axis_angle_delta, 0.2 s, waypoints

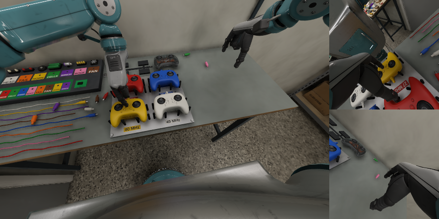R 531 -329 142, 0 0 -100, 100 1 0, 56, tips 15 -1 124, 15 95 126, 6 43 74. L 474 78 89, 13 0 -99, 99 0 13, 55, tips 15 1 124, 15 -95 126, 6 -44 74. Base. Camera 201 -13 397, 50 -10 -86, -19 -98 0

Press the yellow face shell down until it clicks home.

right position: 0.0 0.0 0.0; gripper: 5.6; thumb: 0.0 0.0 0.0; index: 0.0 0.0 0.0; middle: 0.0 0.0 0.0
left position: 0.3 0.0 -0.9; rotation: -0.19 -0.98 0.00 0.5; gripper: 5.6; thumb: 0.0 0.1 0.0; index: 0.0 0.0 0.0; middle: 0.0 0.0 -0.1
